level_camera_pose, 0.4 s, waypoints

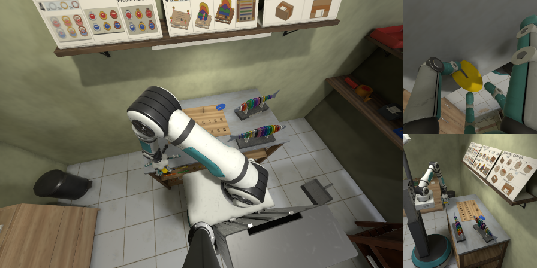R -244 880 273, 3 100 -1, 29 -2 -96, 66, tips 0 -40 146, 113 -37 129, 24 33 147, -24 33 147, -113 -37 129. Base. Head -14 59. Camera 896, 0 86 51, 100 0 0
R439720318503600499529498404066t500500500i500500500m500500500r500500500l500500500 B500500500 E500500

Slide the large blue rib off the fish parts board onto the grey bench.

R439716318503600499529498404066i500499500m501501500r499500500
